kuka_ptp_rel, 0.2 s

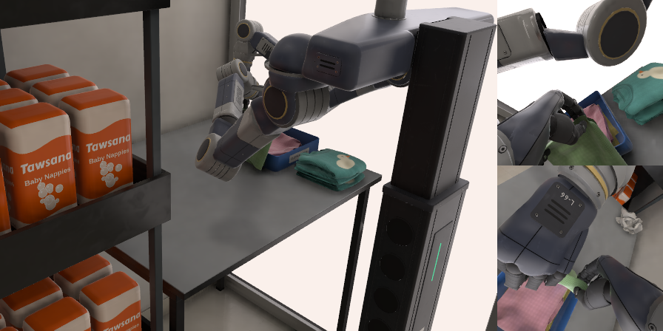R joints 3 62 -12 53 26 -111 -77, 586 -172 956, 0 -41 -91, 0 91 -41, 1, tips 16 43 122, 20 59 125, 4 59 124, -12 55 122, -28 57 110. L joints -6 49 -40 72 65 -68 -41, 474 -177 953, 1 -28 -96, -5 96 -28, 1, tips 17 -43 121, 21 -59 124, 4 -60 125, -13 -56 121, -28 -57 109. Torso joints 594. Base. Camera -556 1014 1560, 61 -66 -44, -71 -70 6

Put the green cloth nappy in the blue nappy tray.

R: PTP_REL {A1 2.17, A2 -0.73, A3 -0.36, A4 -0.31, A5 -0.49, A6 0.52, A7 -2.39}
R: GRIP(0.0)
L: PTP_REL {A1 -2.97, A2 0.28, A3 0.28, A4 -3.41, A5 0.11, A6 3.28, A7 -0.98}
L: GRIP(0.0)
